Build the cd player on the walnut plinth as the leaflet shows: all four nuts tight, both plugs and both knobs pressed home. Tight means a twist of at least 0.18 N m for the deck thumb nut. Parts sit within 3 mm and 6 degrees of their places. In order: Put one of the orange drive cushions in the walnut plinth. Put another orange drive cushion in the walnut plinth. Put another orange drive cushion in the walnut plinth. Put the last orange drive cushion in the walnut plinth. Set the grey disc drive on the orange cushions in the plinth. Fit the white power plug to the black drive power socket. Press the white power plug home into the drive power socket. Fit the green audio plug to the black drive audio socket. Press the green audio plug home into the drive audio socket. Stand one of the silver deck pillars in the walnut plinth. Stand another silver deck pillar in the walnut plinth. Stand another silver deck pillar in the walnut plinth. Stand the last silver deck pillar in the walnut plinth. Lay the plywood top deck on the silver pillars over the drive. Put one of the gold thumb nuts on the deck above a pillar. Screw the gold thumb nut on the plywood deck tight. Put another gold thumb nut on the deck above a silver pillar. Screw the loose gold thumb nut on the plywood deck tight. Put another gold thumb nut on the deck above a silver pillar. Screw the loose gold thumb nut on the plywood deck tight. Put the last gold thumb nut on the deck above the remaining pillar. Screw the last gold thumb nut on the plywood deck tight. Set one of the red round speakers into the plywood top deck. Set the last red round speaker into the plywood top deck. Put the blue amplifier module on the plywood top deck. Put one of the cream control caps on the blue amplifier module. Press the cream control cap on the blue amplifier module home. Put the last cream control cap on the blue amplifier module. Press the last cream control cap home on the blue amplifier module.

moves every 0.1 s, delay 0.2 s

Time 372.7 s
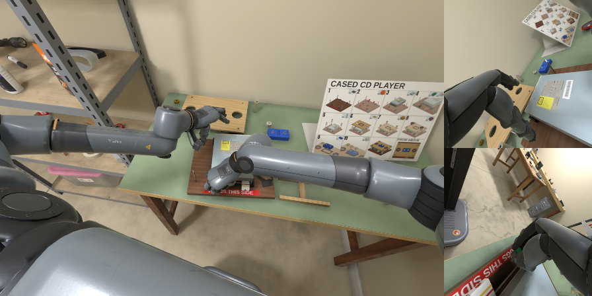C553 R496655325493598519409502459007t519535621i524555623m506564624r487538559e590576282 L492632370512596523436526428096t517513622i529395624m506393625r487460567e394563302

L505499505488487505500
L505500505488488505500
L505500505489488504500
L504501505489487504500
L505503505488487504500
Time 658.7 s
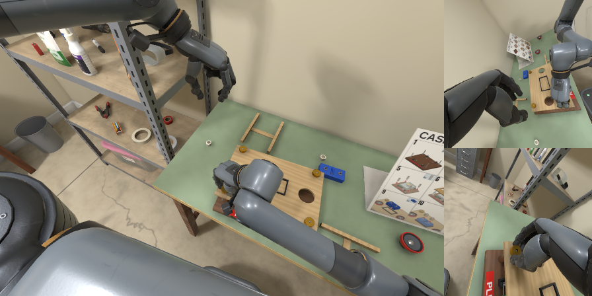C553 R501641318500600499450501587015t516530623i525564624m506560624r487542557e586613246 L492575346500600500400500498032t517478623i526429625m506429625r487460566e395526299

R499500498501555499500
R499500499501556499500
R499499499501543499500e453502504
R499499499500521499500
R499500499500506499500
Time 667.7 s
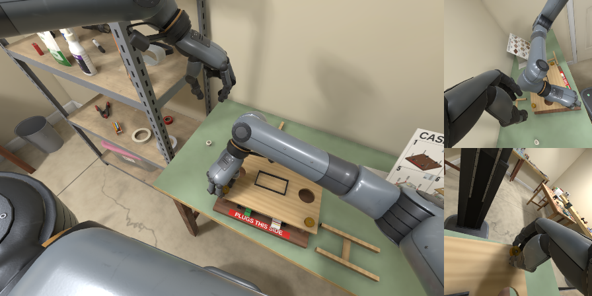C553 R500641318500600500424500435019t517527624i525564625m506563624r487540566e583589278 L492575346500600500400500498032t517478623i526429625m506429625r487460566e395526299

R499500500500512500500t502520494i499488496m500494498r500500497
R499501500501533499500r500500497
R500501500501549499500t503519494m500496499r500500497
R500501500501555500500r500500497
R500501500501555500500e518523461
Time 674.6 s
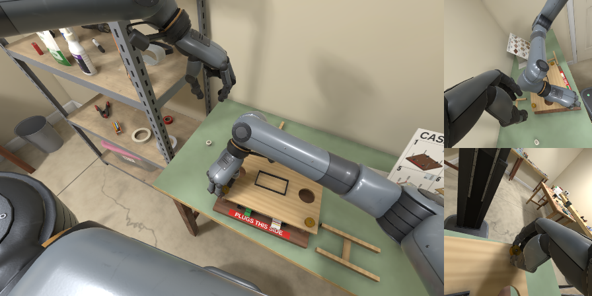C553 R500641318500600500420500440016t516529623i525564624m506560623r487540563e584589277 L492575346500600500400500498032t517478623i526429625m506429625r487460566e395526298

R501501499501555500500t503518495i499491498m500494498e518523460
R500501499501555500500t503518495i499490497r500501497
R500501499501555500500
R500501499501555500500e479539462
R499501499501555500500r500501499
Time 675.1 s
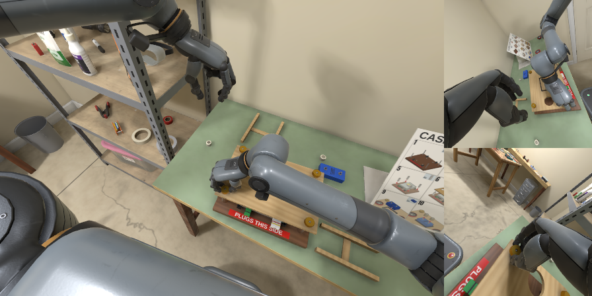C553 R501641318501600500405501532016t516529623i525564624m506560624r487541559e595599259 L492575346500600500400500498032t517478623i526429625m506429625r487460566e395526299

R499501499501556499500
R499501499501555499500
R499500499501555499500
R499500499501555498500e445514496
R499500499500556498500
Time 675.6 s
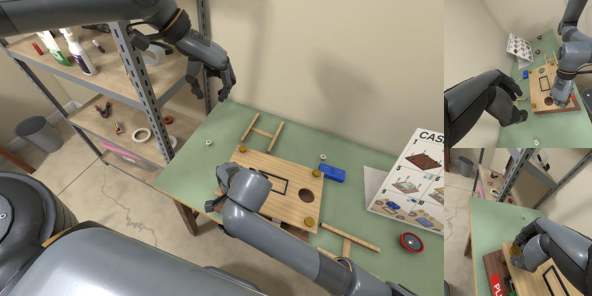C553 R501641318499600500479500598016t515529623i525563624m506560624r487542557e578617243 L492575346500600500400500498032t517478623i526429625m506429625r487460566e395526299

R499499499500543499500t505518494r500501499
R499499499501521499500
hold
hold
hold
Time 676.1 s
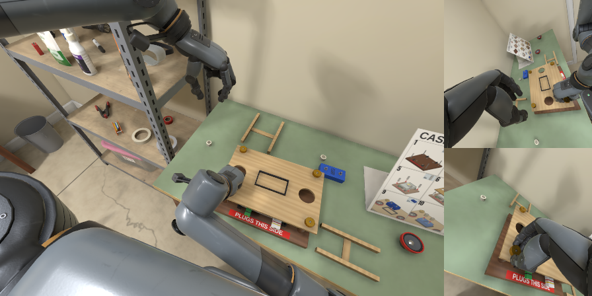C553 R502642318499600500555500583016t516529623i525564624m506560624r486543556e554622241 L492575346500600500400500498032t517478623i526429625m506429625r487460566e395526299

R499499500t501509498i500494499m500497499
R500498499t499500500i500499500m500500501
Rt500499500i500501500m500501500
R500499500499496500500t500498500i500501500m500501500
R500498500499478500500t500498500i500502500m500502499e525499502
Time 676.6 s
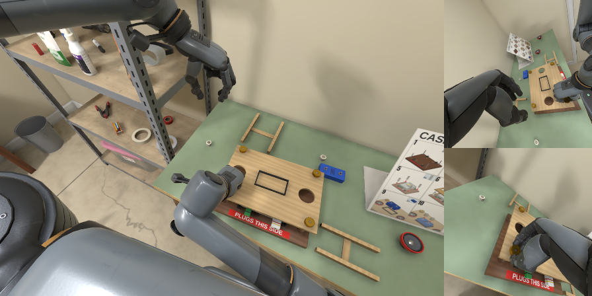C553 R502641318500600500555500583017t517529623i525565625m506561625r486543556e554622241 L492575346500600500400500498032t517478623i526429625m506429625r487460566e395526299

R500497501499457500500t500497500i500502500m500503500
R501498501499447501500t500497500i500504499m500504499
R501499501500446501500t500498500e555485505
R500500501500445501500i500501500m500503500r500499502
R500500501499445501500m500503500r500499505
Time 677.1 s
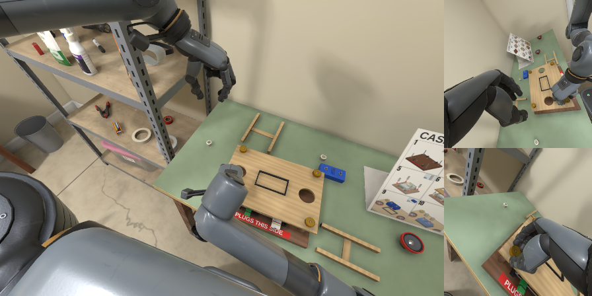C553 R502640318500600499505501600024t516526623i525568625m506564625r486543556e570620242 L492575346500600500400500498032t517478623i526429625m506429625r487460566e395526299

R500499501499445501500m500503500r500499505
R499499501499445501500t500499500m500502500r500499505
R500500502499446502500r500499505
R500500502498446502500r500499505
R500499501498446501500r500499504e496469540
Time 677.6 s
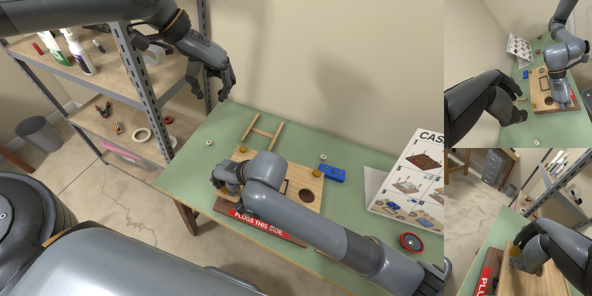C553 R501640318501600500417501556028t516525623i526569625m506569624r487542561e593605253 L492575346500600500400500498032t517478623i526429625m506429625r487460566e395526299

R499500500499445501500
R498502499499445501500
R498502499499449501500
R499501500499468500500
R500500500499488500500
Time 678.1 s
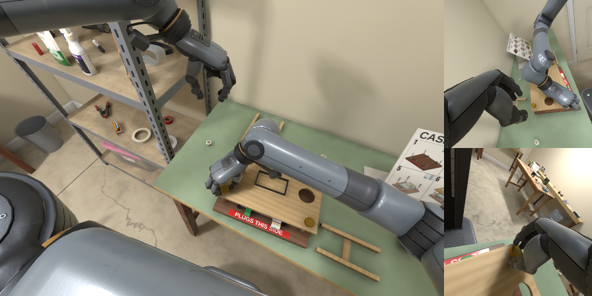C553 R500641318500600501409501459028t516524623i526569625m506569624r487540567e589589274 L492575346500600500400500498032t517478623i526429625m506429625r487460566e395526299

R501500499499498500500
hold
Rt501502500i500497500m500498500
Rt501504500i500495500m500496500
hold
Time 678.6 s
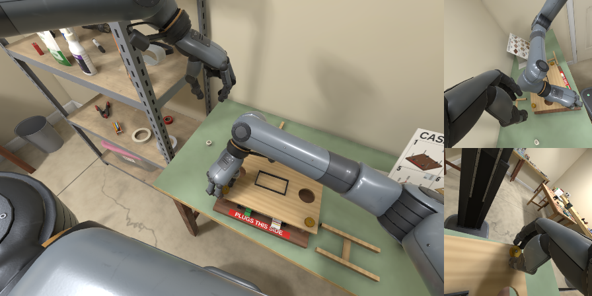C553 R500641318500600500424500435028t516524623i526569625m506569624r487540567e583587279 L492575346500600500400500498032t517478623i526429625m506429625r487460566e395526299

Rt500503500i500495500m500496500
Rt500498500i500499500m500496500
Rt500502500i500498500m500499500
Rt501511497i500494498m500497498r500500498
Rt502519495i499490497m500494497r500500497
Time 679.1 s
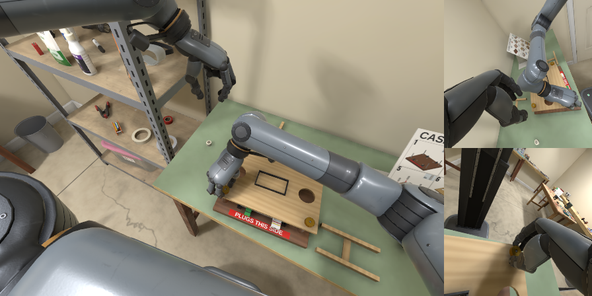C553 R500641318500600500424500435021t517526623i525565625m506564624r487540567e583587279 L492575346500600500400500498032t517478623i526429625m506429625r487460566e395526299

R500500500500504500500t502521493i499489496m500492496
R500500500500523499500t502521493i499487496m500493497r500500497
R500501501501543499500r500500497
R500501501501552500500t503523493i499486496m500493498
R501501501501554500500t503523492i499485495r500500497
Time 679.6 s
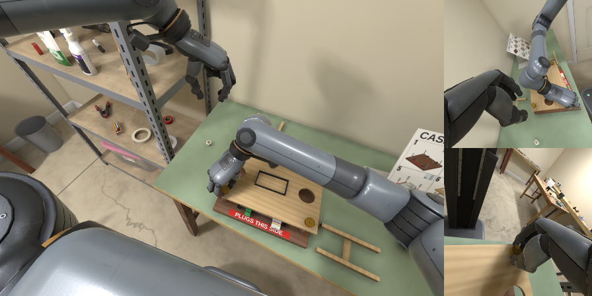C553 R501642318501600500411501454016t517530623i525564625m506560622r487540563e586588277 L492575346500600500400500498032t517478623i526429625m506429625r487460566e395526299

R501501501501555500500e514525460
R500501501501555500500r500500497
R500501500501555499500
R501501500501555499500
R501501500501556499500r500501498
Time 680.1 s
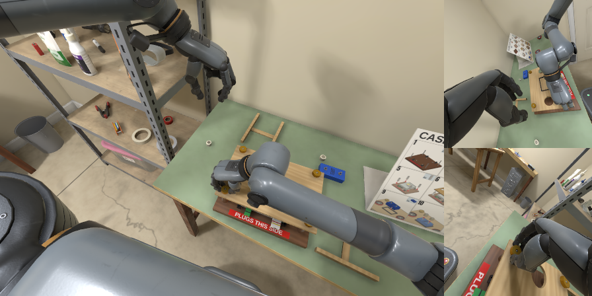C553 R501641318500600499414500551015t517530623i525564625m506560623r487540559e596600258 L492575346500600500400500498032t517478623i526429625m506429625r487460566e395526299

R501501500501556499500
R501501499501555498500
R501501499501555498500r500502499
R501500499500555498500
R501500498500552499500 L501500500
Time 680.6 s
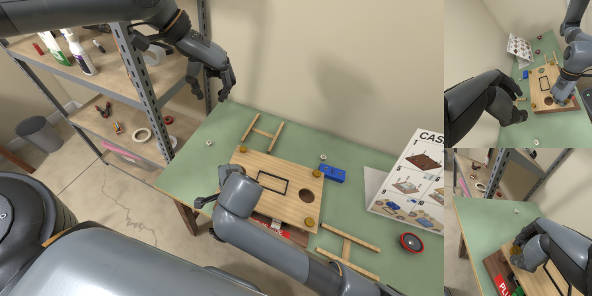C553 R502642318499600500499500600015t517530623i525564625m506560623r487541557e577618244 L492575346500600500400500498032t517478623i526429625m506429625r487460566e395526299

R501500498501532499500
R501500498500511499500
hold
hold
R501499499t502517495i499488497m500494498
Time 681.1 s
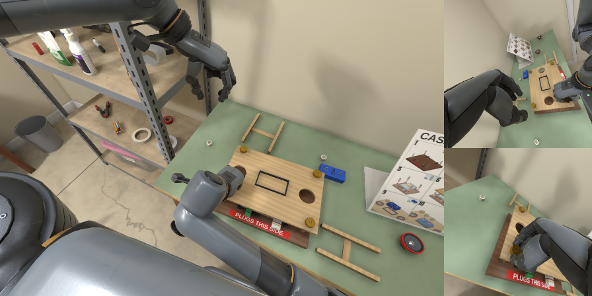C553 R502642317500600500556500583015t517530623i525564625m506560623r486543556e555622241 L492575346500600500400500498032t517478623i526429625m506429625r487460566e395526299

R500498500t500506499i500496499m500498499
Rt500499500i500501500m500501500
R500498500500496500500t500499500m500501500
R500497501500477500500t500499500i500502500m500502500e527498503
R500497501499456501500t500498500i500502500m500502500
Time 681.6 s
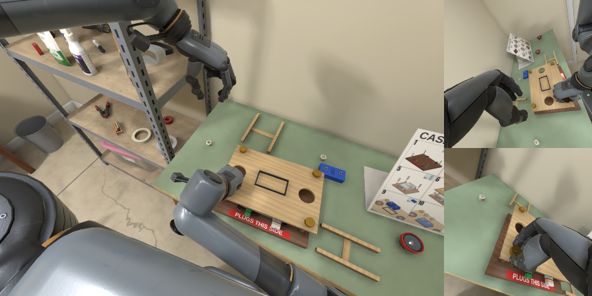C553 R501641318500600500555500583019t517528623i525566625m506562624r486543556e554622242 L492575346500600500400500498032t517478623i526429625m506429625r487460566e395526299

R500498501499447501500t500497500i500504500m500504500
R500499501499446501500t500497499m500503499e555485505 L501500500
R500500501500445501500m500503500r500499502
R500500501500444501500t500499500m500503501r500499505
R499500501499445501500r500499505
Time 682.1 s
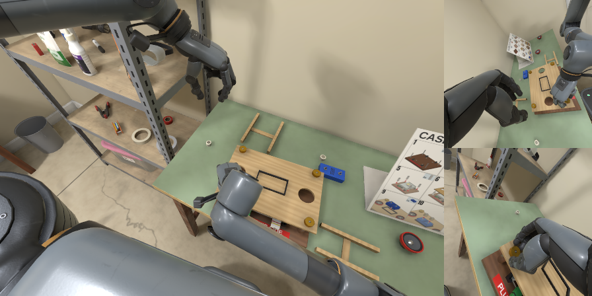C553 R501640318501600500476501597026t517525623i526570625m506566623r486543556e576618244 L492575346500600500400500498032t517478623i526429625m506429625r487460566e395526299

R499499501499445502500m500502501r500499505
R500499501499445502500r500499505
R500499501499446501500m500501500r500499505
R500499501498445501500r500499504e495469540
R499500500498445501500
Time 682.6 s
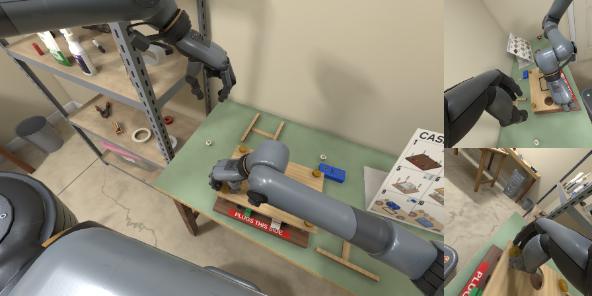C553 R501641318501600501404501529029t517524623i526570625m506569625r487541564e595600258 L492575346500600500400500498032t517478623i526429625m506429625r487460566e395526299

R498501499499445501500
R498502499499448501500
R498501499498467501500
hold
hold
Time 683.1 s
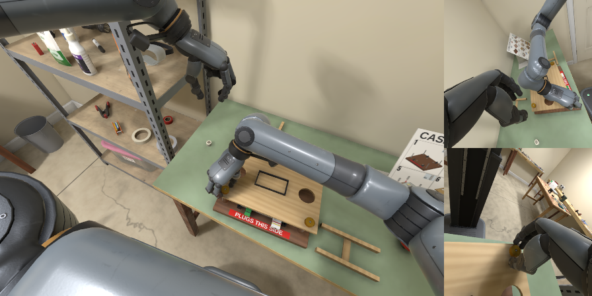C553 R500641318500600501422501438029t517524623i526570625m506569625r487540567e586587278 L492575346500600500400500498032t517478623i526429625m506429625r487460566e395526299

R501500499500500500500
R501500500
hold
Rt500502500i500495499m500497500
Rt500504500i499493499m500495500
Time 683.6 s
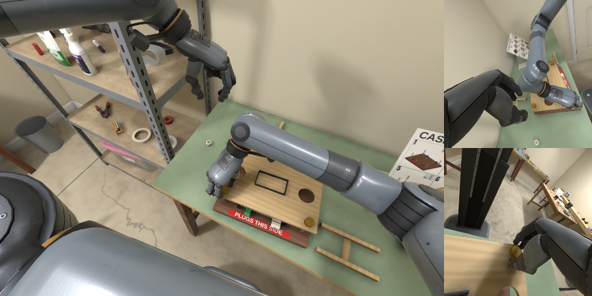C553 R500641318500600500424500435029t517524623i526570625m506569625r487540567e583586280 L492575346500600500400500498032t517478623i526429625m506429625r487460566e395526299

hold
Rt500503500i500496500m500495500
Rt500500501i500501500m500496500
Rt501507498i500496499m500497498r500500499
Rt502517495i499492497m500494496r500500497
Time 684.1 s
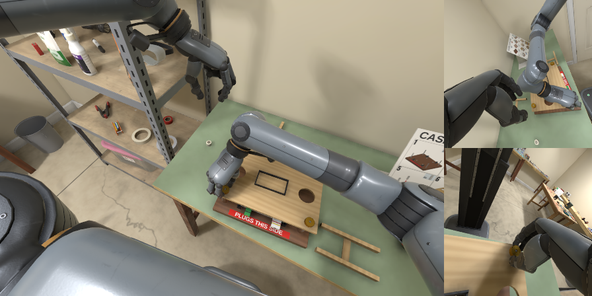C553 R500641318500600500424500435020t517527623i525564625m506564625r487540567e583586280 L492575346500600500400500498032t517478623i526429625m506429625r487460566e395526299

Rt503524491i499487496m500491495
R500500499500504500500t502522492m500492497r500500497
R500500499501523500500t503522492i499486496m500492497r500500497
R501500499501543499500r500500497
R501500498501553500500r500500497
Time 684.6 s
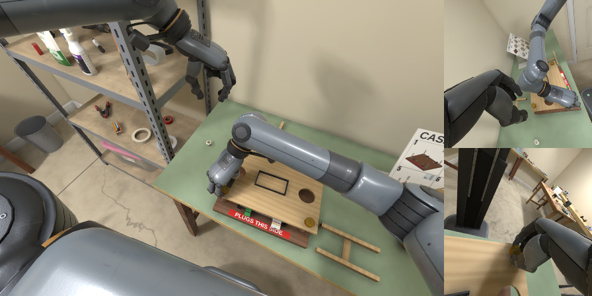C553 R500642318500600500420500440015t516530622i525564624m506560622r487540563e584587279 L492575346500600500400500498032t517478623i526429625m506429625r487460566e395526298

R501501499501554500500r500500497
R500501499500555500500e514525461
R500501499500555500500r500501497
R500501498501555500500
R499501498501555499500
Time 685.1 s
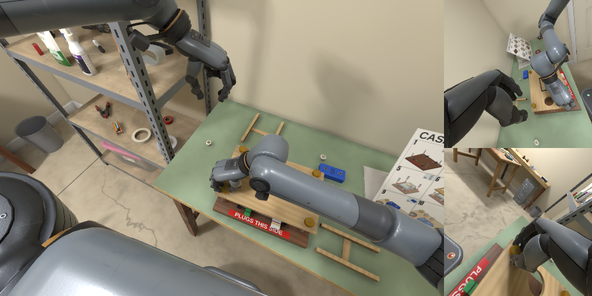C553 R501642318500600499406501533015t516530623i525564624m506560623r487540559e596595262 L492575346500600500400500498032t517478623i526429625m506429625r487460566e395526299

R499501498501555499500t505522492r500501499
R499501499501555499500
R499500499501555498500
R499500499501555498500
R498500499501555498500
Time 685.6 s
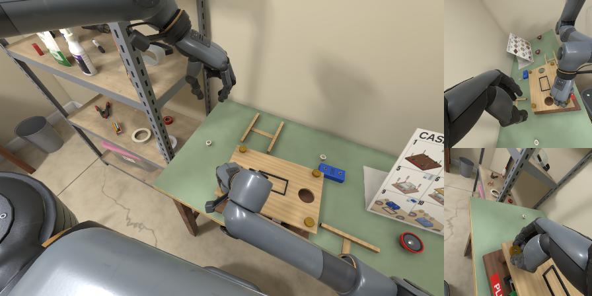C553 R501642318499600500479500598015t516530623i525563624m506560623r487542557e583614246 L492575346500600500400500498032t517478623i526429625m506429625r487460566e395526299

R498500499500552499500
R499499499500532499500e464502503
R499499499500511499500
R499499500500502499500
hold
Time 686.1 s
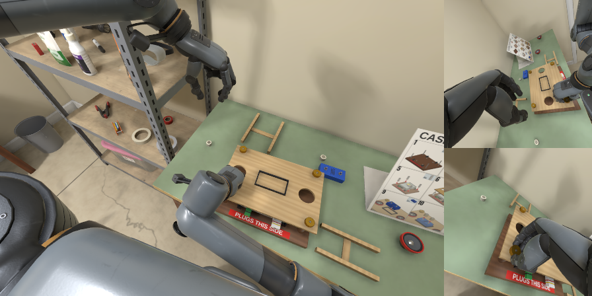C553 R502642318499600500555500584015t515530622i525564625m506560623r487542557e557621243 L492575346500600500400500498032t517478623i526429625m506429625r487460566e395526299

Rt505517495i499490497m500494498r500501500
Rt502506499i500496499m500498499r500501500
R499498500t500499500i500501500m500501500r500499500
Rt500499500i500501500m500501500r500499500
R499498500499497500500t500499500i500502500m500502500
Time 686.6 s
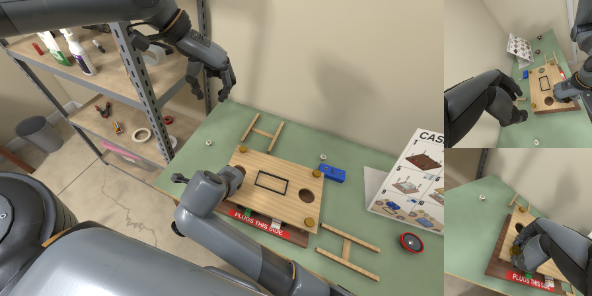C553 R502642318500600500555500583016t515529623i525564625m506561623r486543557e556621243 L492575346500600500400500498032t517478623i526429625m506429625r487460566e395526299

R500498500499480500500t500498500i500502500m500502500
R500497500500462500500t500496500i500504500m500503500
R501498500500454501500m500503500e550492502
R501500500499453501500t500498500i500502500
R501500501499453501500
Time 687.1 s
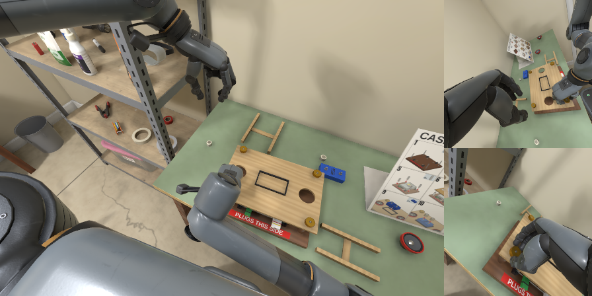C553 R501640318500600500512500599025t515525623i526569625m506565624r487542557e570620244 L492575346500600500400500498032t517478623i526429625m506429625r487460566e395526299

R500500501499453501500t501500500m500502500r500499505
R499500501499452501500m500502501e541473516
R500500501499452501500m500503501r500499505
R501500501499453501500t501500501r500500506
R501501501499453501500
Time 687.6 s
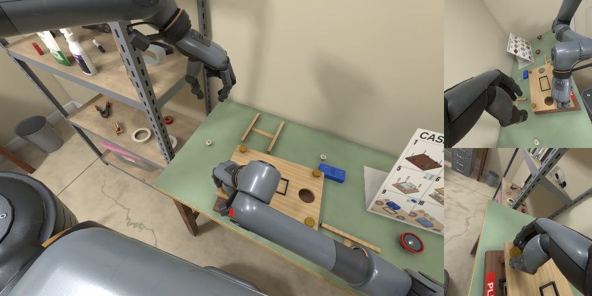C553 R501640318501600500437501577027t516524623i526569625m506568624r487541561e588611248 L492575346500600500400500498032t517478623i526429625m506429625r487460566e395526299

R500503501499452501500r500500504
R500503501499455501500
R500501500499472502500
hold
hold
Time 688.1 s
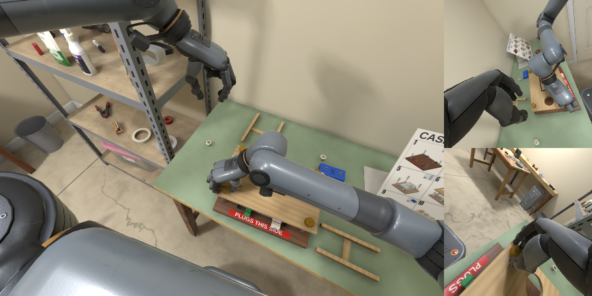C553 R501641318501600501400501505028t517524624i526569625m506569625r487540566e596593265 L492575346500600500400500498032t517478623i526429625m506429625r487460566e395526299

hold
hold
Rt500504500i500497500m500497500
Rt500506500i499494500m500495500
Rm500495500
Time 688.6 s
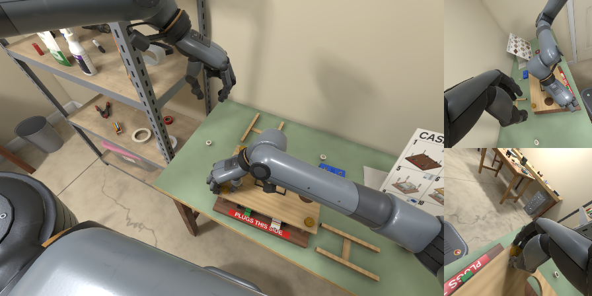C553 R501642318500600500400500501028t517524624i526569625m506569625r487540567e596592267 L492575346500600500400500498032t517478623i526429625m506429625r487460566e395526299

R500500500t500501500i499494500m500495500
Rt501506498i500497499m500498499
Rt502516495i499493497m500495497r500500498
Rt503526491i499489496m500492496r500500497
Rt503527490i499488496m500491496
R499500500500503500500r500500497
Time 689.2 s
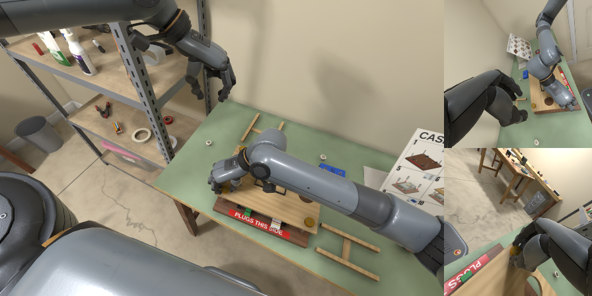C553 R501642318500600500400500501019t517528624i525564625m506563624r487540566e596592267 L492575346500600500400500498032t517478623i526429625m506429625r487460566e395526299

R499500500500520499500t502525491i499487496r500500497
R499500500501539499500e502524472
R499501500501549499500r500500497
R500500501501548500500
R500500502501531500500t509524491r500500497
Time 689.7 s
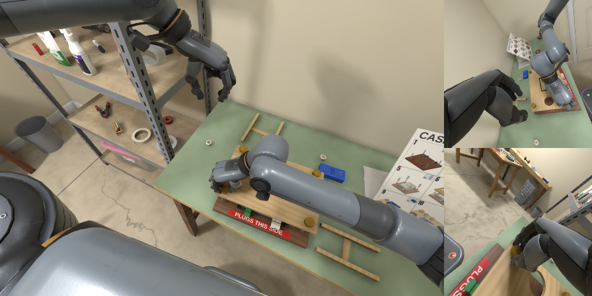C553 R501642318500600499405501530015t514530623i525563624m506562623r487541561e597596261 L492575346500600500400500498032t517478623i526429625m506429625r487460566e395526299

R501500503
hold
R502500503501501500500t510525491m500490496r500501499
hold
hold
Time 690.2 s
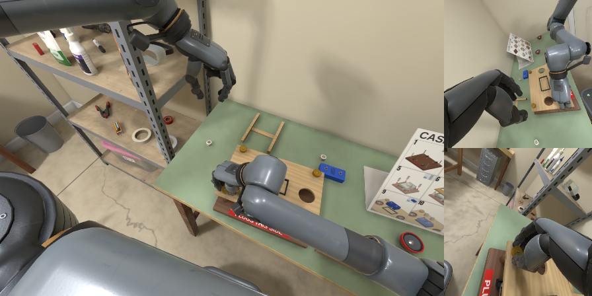C553 R501642318500600499427500569015t512530623i525562624m506563623r487541558e593606252 L492575346500600500400500498032t517478623i526429625m506429625r487460566e395526299

Rt507519494i499492497m500493497r500501499
Rt502507498i500497499m500498499r500500499
Rt499500500i500501500m500501500r500499500
Rt500499500i500501500m500501500r500499501
R501500502t500499500i500502500m500502500
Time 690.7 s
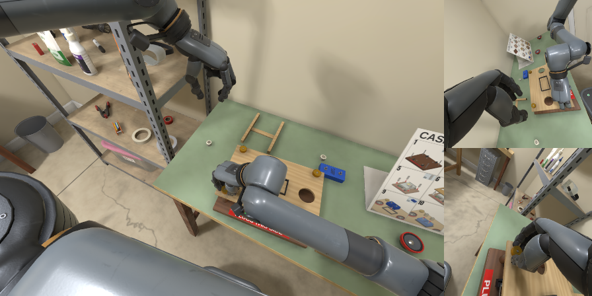C553 R501642318499600500428500569016t514530623i525562624m506563623r487542557e593606252 L492575346500600500400500498032t517478623i526429625m506429625r487460566e395526299

Rt500498500i500502500m500503500
Rt500497500i500503500m500504500
Rt500496499i500504500m500502500
Rt500498500
hold
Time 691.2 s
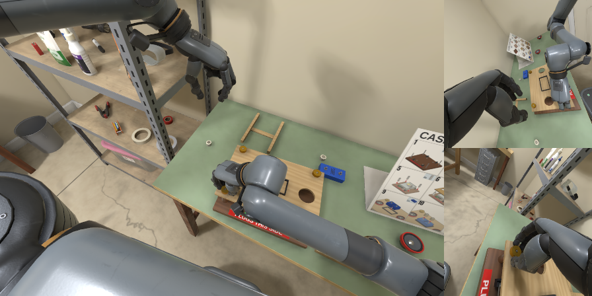C553 R501641318500600500428500569023t513526623i525566624m506566623r487541558e593606252 L492575346500600500400500498032t517478623i526429625m506429625r487460566e395526299

hold
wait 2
Rt504505500i500497500m500497501r500499509
Ri500496500
Rt503505500m500497501
Rt501499500i500496500m500496500
